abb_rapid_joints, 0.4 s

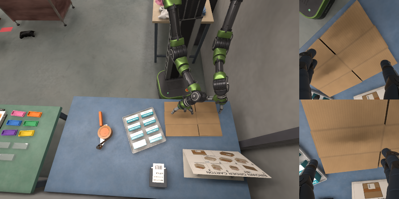R joints -8 32 59 -36 -97 -74, 665 -197 927, 10 5 -99, 14 99 6, 126, tips 0 -75 146, 12 74 147, -12 74 147. L joints -21 26 68 -29 -71 -117, 649 42 924, 0 -11 -99, 81 59 -6, 126, tips 0 75 145, 12 -74 147, -12 -74 147. Torso joints 740. Base. Camera 974 -471 1910, -42 4 -91, 15 99 -3
T_ROB_R: MoveAbsJ [-8.3,32.4,58.8,-36.4,-96.6,-74.3], vmax, fine, tool0;
T_ROB_R: g_MoveTo 126.1;
T_ROB_R: Set_thumb [0.0,-74.9,145.6];
T_ROB_R: Set_index [11.5,73.6,146.7];
T_ROB_R: Set_middle [-11.5,73.6,146.7];
T_ROB_L: MoveAbsJ [-21.2,26.2,68.2,-29.4,-71.4,-116.9], vmax, fine, tool0;
T_ROB_L: g_MoveTo 126.1;
T_ROB_L: Set_thumb [0.0,75.2,145.4];
T_ROB_L: Set_index [11.5,-74.1,146.5];
T_ROB_L: Set_middle [-11.5,-74.1,146.5];
Set_torso [740.2];
Set_base [0.0,0.0,0.0];

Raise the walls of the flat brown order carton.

T_ROB_R: MoveAbsJ [-8.2,32.4,58.9,-36.4,-96.6,-74.4], vmax, fine, tool0;
T_ROB_L: MoveAbsJ [-21.1,26.2,68.3,-29.4,-71.4,-117.0], vmax, fine, tool0;
Set_torso [698.0];
